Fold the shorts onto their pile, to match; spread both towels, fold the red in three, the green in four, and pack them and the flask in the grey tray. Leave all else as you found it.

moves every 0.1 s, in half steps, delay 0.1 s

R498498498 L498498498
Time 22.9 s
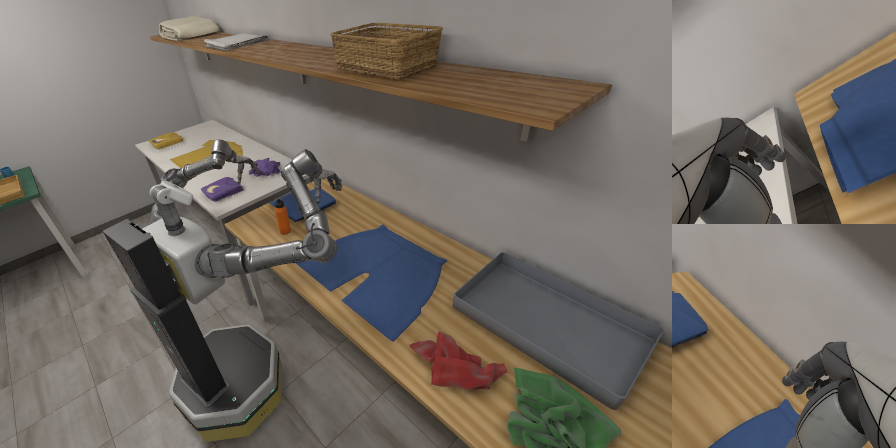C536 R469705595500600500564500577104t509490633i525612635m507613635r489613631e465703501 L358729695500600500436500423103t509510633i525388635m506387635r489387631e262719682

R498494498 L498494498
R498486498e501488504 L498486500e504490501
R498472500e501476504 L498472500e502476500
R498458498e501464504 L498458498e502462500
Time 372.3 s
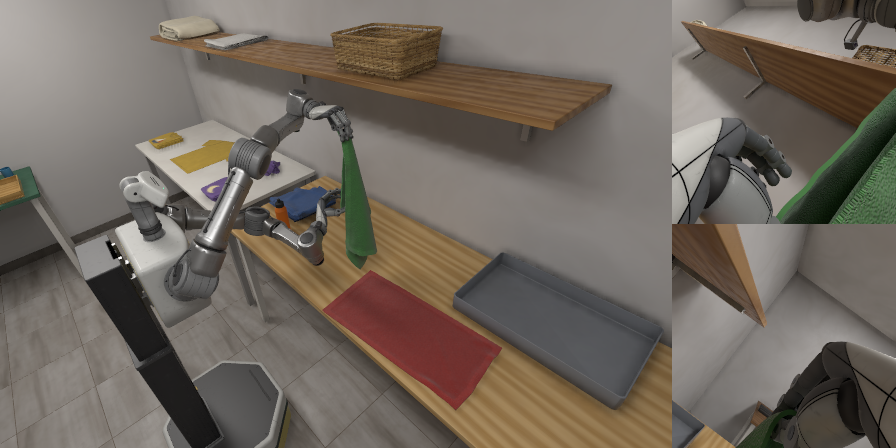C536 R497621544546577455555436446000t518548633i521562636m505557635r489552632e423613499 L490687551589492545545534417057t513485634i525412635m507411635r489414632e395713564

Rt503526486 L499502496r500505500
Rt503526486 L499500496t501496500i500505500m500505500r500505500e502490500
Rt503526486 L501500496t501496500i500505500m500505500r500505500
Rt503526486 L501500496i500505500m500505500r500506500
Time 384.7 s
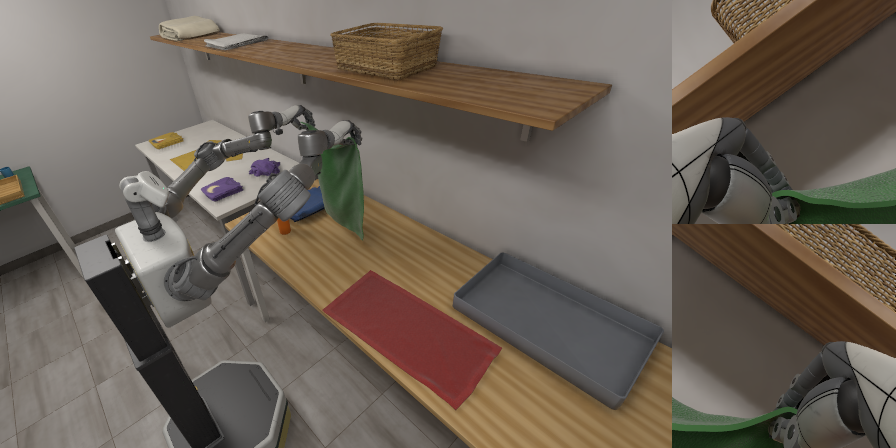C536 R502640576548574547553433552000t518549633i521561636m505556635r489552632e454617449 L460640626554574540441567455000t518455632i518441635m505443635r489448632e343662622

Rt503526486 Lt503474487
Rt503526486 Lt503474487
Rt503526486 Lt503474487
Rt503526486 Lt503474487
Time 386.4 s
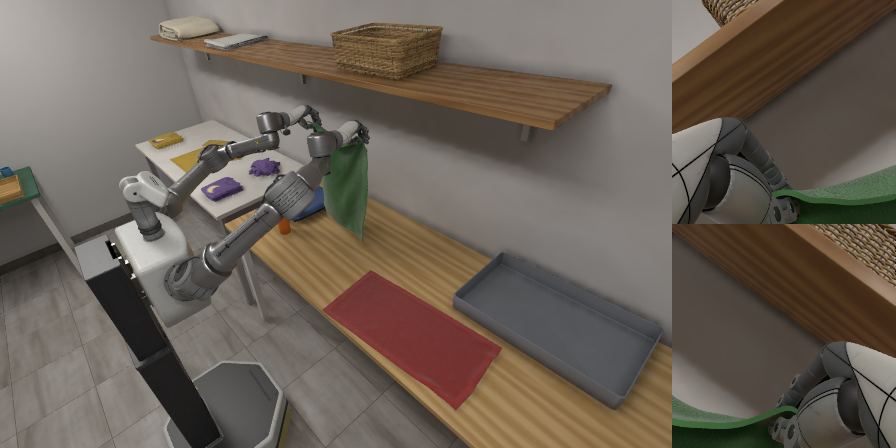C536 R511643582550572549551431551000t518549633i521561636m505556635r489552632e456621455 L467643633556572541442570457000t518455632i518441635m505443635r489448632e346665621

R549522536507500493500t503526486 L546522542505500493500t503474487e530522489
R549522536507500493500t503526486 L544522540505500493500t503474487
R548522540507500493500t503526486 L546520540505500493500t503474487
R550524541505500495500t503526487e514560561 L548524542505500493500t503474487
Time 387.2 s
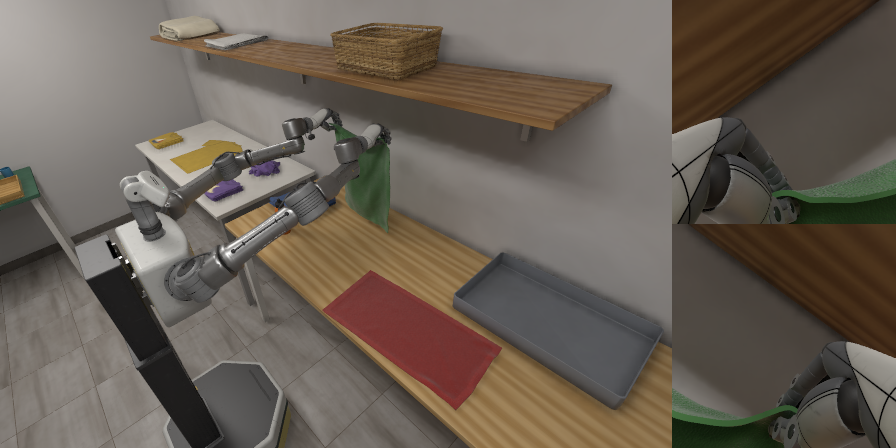C536 R534654601554565553546424546000t518549633i521561636m505556635r489552632e463642477 L489654653561565545448576461000t518455632i518441635m505443635r489448632e361673615

R538534530507500495500t503526487 L535536532505500495500t503474487
R521538520507500495500t503526487 L523540520503500494500t503474487
R504550501t503526487 L503550505t503474487
R489560490t503526487e515550496 L489558490t503474487e495544503
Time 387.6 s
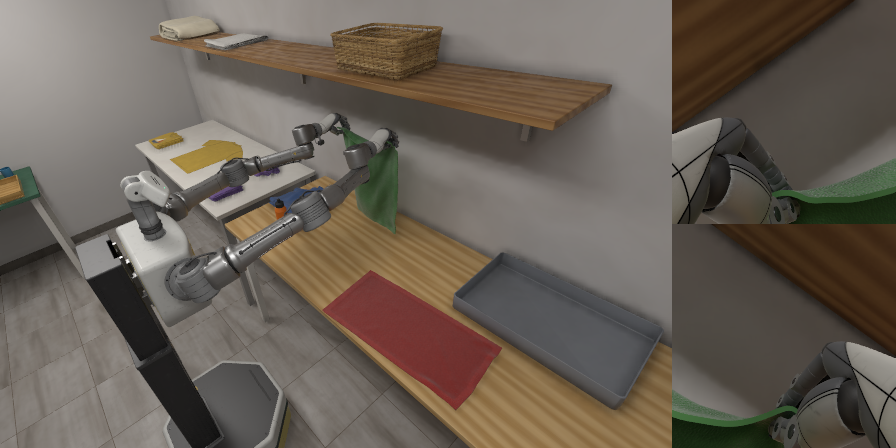C536 R541662608556562555544422544000t518549633i521561636m505556635r489552632e463657488 L497662659563562546450578463000t518455632i518441635m505443635r489448632e370678609

R481562481t503526486e517536481 L478562484t503474487e482546511
R473558479500500500500t503526486 L475558480500500500500t503474487
R470554475498500502500t503526487 L472554475500500502500t503474487
R466552472t503526487 L466552470499500504500t503474487
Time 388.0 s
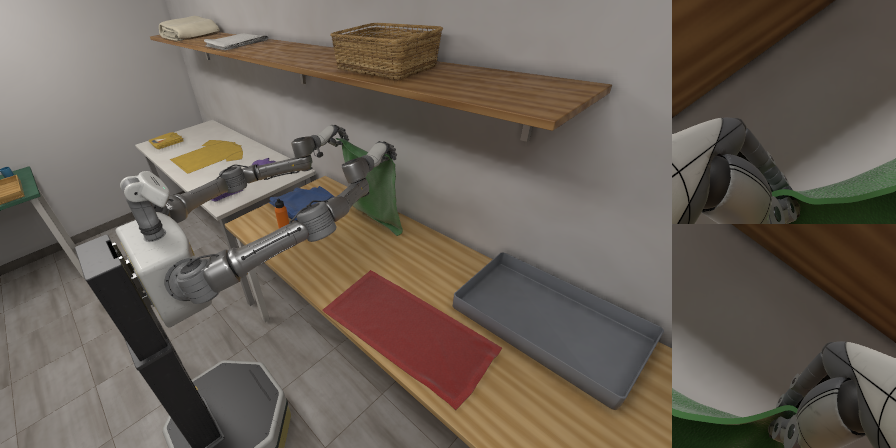C536 R538674604556562555544421543000t518549633i521561636m505556635r489552632e467663483 L493675656563562547450579463000t518455632i518441635m505443635r489448632e365688612

R463548468497498504500t503526487 L463548468497500504500t503474487
R459546465497498504500t503526487 L459544465t503474487
R455544462497500504500t503526486e514504464 L455542462497500504500t503474487e461530518
R454544460498500502500t503526486e512502465 L454544460t503474487e461528516
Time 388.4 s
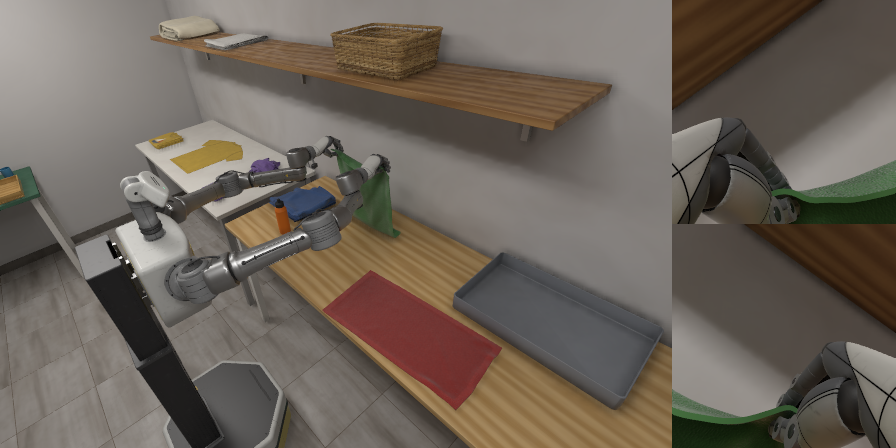C536 R530685598555564554545423545000t518549633i521561636m505557635r489552632e471665473 L486685650562564546449577462000t518455632i518441635m505443635r489448632e357696617

R452542460495500503500t503526486 L454544460497500504500t503474487
R454544460t503526487 L454546460497500504500t503474487
R456544460495500503500t503526487 L456544460497500504500t503474487
R455546462t503526487 L455544462497502504500t503474487
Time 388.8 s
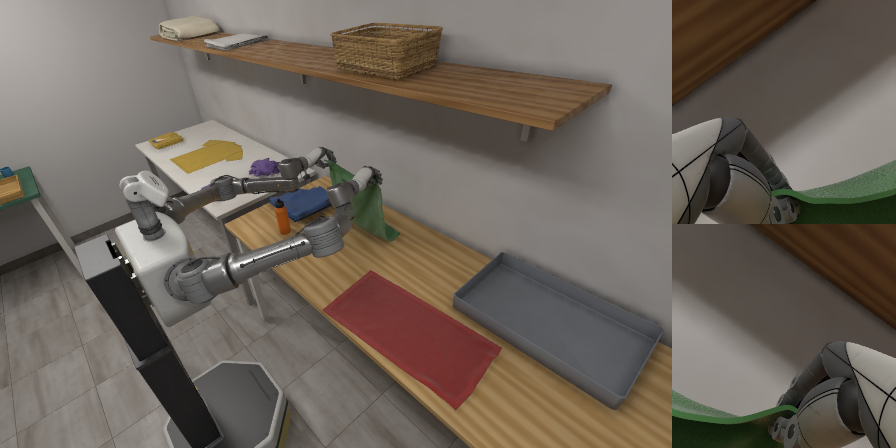C536 R521694590554566553547424546000t518549633i521561636m505556635r489552632e473665465 L476694642561565545448576461000t518455632i518441635m505443635r489448632e348703620

R459546463497500504500t503526486e506512477 L457544465497502504500t503474487e468526507
R459548465497498504500t503526486 L459546465497500504500t503474487e471524505
R461546465495500503500t503526486 L461548465497500504500t503474487
R459548467495500503500t503526486 L461546465497500506500t503474487
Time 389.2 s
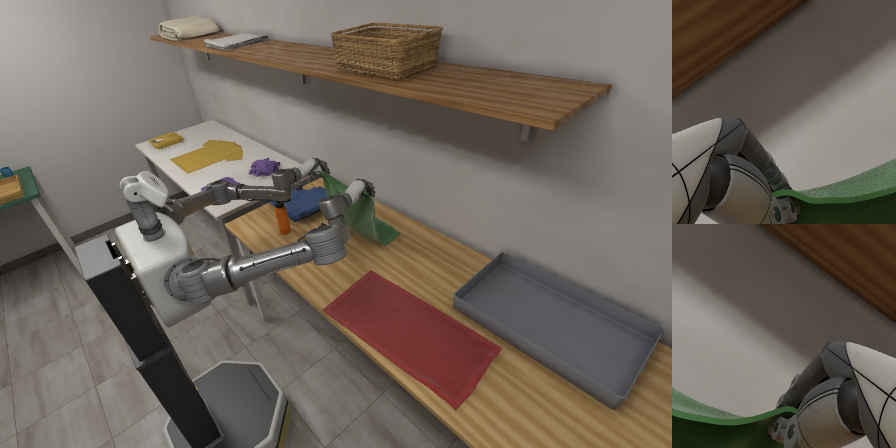C536 R513704582552568552548426547000t518549633i521561636m505556635r489552632e475667458 L468704635560567544446574459000t518455632i518441635m505443635r489448632e340709622

R459548467t503526487 L461548465t503474487
R459548465497500504500t503526487e505520485 L459548465497500504500t503474487
R461546465497500504500t503526486e504518486 L459548465497500504500t503474487
R459546465495500503500t503526486e502518490 L459546465497500504500t503474487
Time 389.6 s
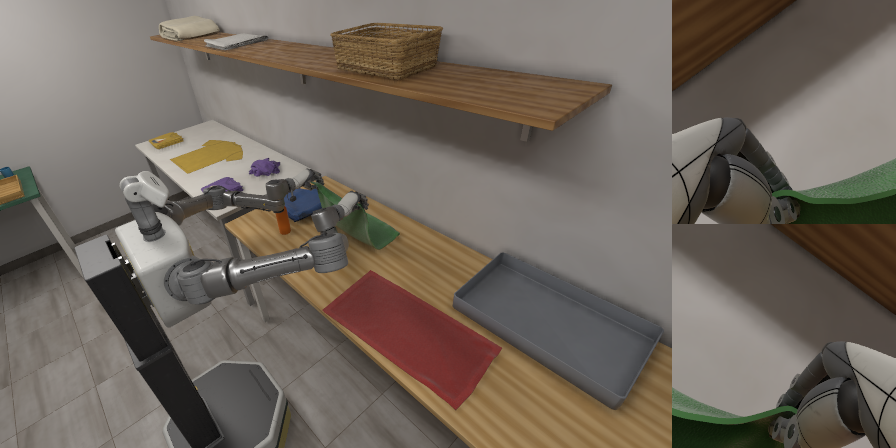C536 R504714576551570550550428549000t518549633i521561636m505556635r489552632e476671454 L460714628558570543444572458000t518455632i518441635m505443635r489448632e334715621

R459546465t503526486e502520488 L461546467497500504500t503474487e474526498
R461548467495500503500t503526486e504524488 L461548467497500504500t503474487e476526496
R461546467t503526486e504524490 L461544465497500504500t503474487e475524494
R459550467497498504500t503526486e502526490 L461550463497500504500t503474487e477530492
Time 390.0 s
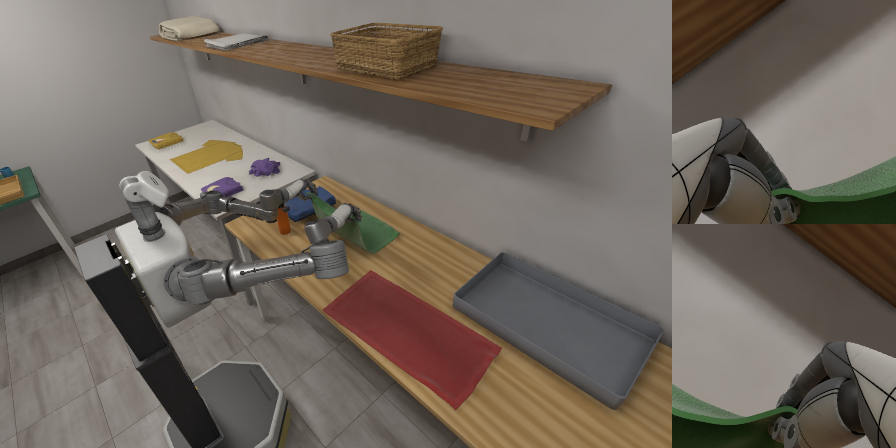C536 R496724569550572549551430551000t518549633i521561636m505556635r489552632e477674451 L452724621556572541443570457000t518455632i518441635m505443635r489448632e328721621

R459548465497498504500t503526486e502526488 L461548465499500504500t503474487
R461546465497500504500t503526486e501524492 L461548467499500506500t503474487
R461548465t503526486 L461546467497500504500t503474487
R461546467498500502500t503526486 L459546465497500504500t503474487
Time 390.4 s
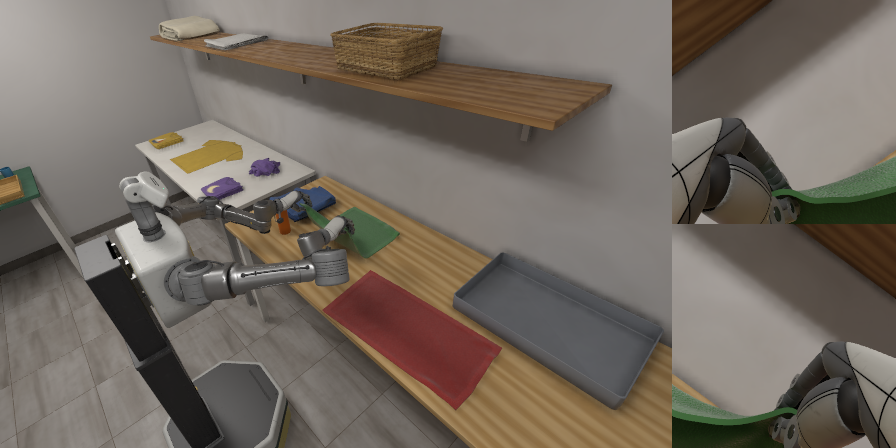C536 R488734562548573548552432552000t518549633i521561636m505556635r489552632e477679448 L444735614554574541441568456000t518455632i518441635m505443635r489448632e322727620

R459550467496500501500t503526486 L459550465t503474487
R461548467498500502500t503526486e499534496 L461548465t503474487
R461550467498500502500t503526486e498534500 L463550468498500502500t503474487
R461550467t503526486e498534500 L461548467t503474487
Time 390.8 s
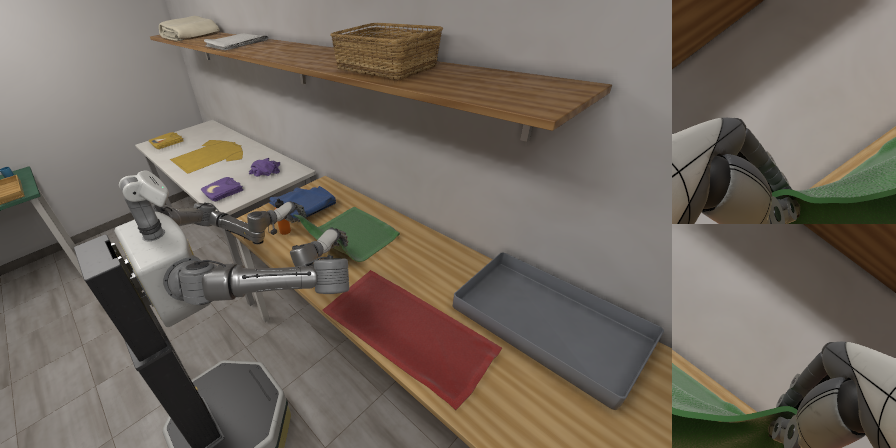C536 R481745555547575547553433552000t518549633i521561636m505556635r489552632e477686446 L436745607553574540440567455000t518455632i518441635m505443635r489448632e316734616

R461552467498500502500t503526486e498536498 L461552467t503474487
R461546467t503526486 L461548467500500502500t503474487
R459548465498500502500t503526486 L461548465t503474487e474524484
R459548465t503526486 L459548465t503474487e474522484
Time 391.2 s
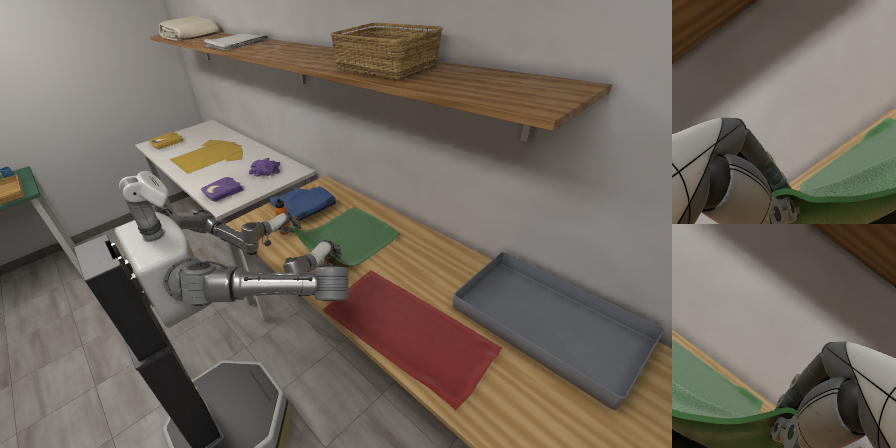C536 R473755548547576546554434553000t518549633i521561636m505556635r489552632e477693445 L428756600553576539440565455000t518455632i518441635m505443635r489448632e310740613

R459546465498500502500t503526486 L459546465498500502500t503474487
R459546465497500504500t503526486 L459546465497500504500t503474487
R457542465497500504500t503526486e492536497 L459544465497500506500t503474487
R457540465497500504500t503526486e494530497 L457540463497500506500t503474487
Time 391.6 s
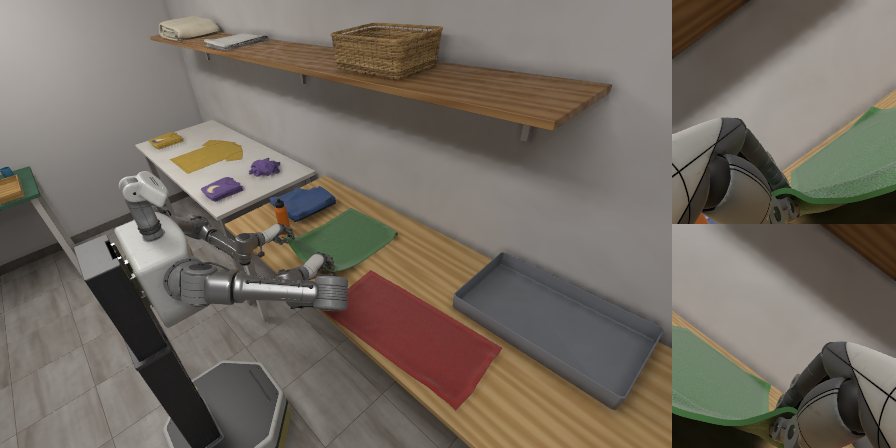C536 R464765541545577545555436554000t518549633i521561636m505556635r489552632e476702444 L420765593551577538439564454000t518455632i518441635m505443635r489448632e304746609

R464532470497500504500t503526486e494524497 L464530470t503474487
R473524477t503526486 L473524477497500504500t503474487
R486512488498500502500t503526486 L486512488t503474487
Rt503526486 Lt503474487
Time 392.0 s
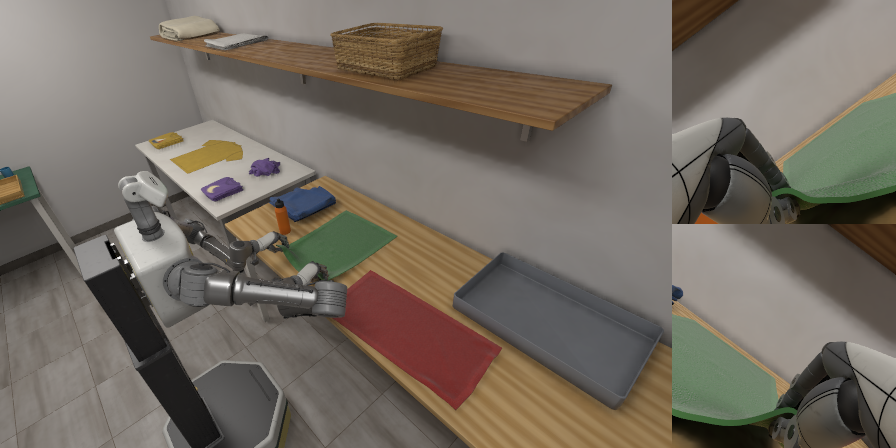C536 R458772536544578544556438555000t518549633i521561636m505556635r489552632e474708443 L413772588549579537437562453000t518455632i518441635m505443635r489448632e299749605

Rt503526486 Lt503474487
Rt503526486 Lt503474487
Rt503526486 Lt503474487
Rt503526486 Lt503474487
Rt503526486 Lt503474487
R500498500t503526486 Lt503474487
Rt503526486 Lt503474487
